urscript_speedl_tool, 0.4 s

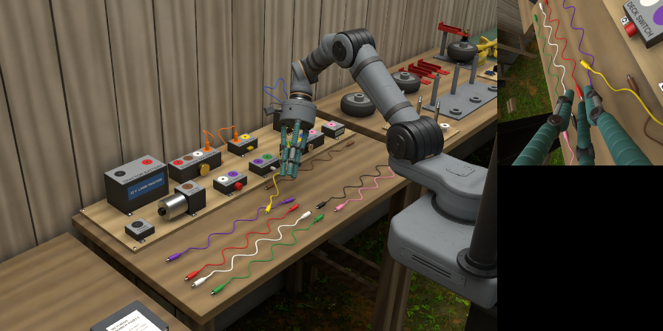R 118 851 1441, -16 74 -66, -87 21 45, 21. Base. Camera 937, 0 50 87, 100 -1 0

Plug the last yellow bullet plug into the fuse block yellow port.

speedl(in_tool([0.029, 0.003, 0.115, 0.18, 0.47, 0.49]), a=5)
rq_move(213)
set_base([0.000, 0.000, 0.000])
